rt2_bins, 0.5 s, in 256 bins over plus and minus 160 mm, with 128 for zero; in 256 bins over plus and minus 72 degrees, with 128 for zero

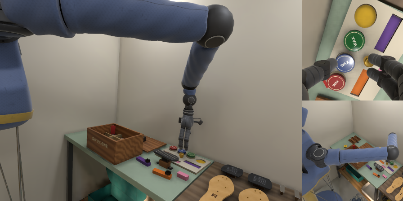R 818 -455 78, 0 0 -100, -98 -22 0, 57, tips 0 -40 176, 15 39 178, -15 39 178. Base. Camera -38 -796 421, 81 57 -11, 58 -81 7

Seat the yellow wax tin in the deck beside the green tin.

0 103 224 158 128 128 129 159 128 128 128 128 128 128 128 128 128 128 128 128
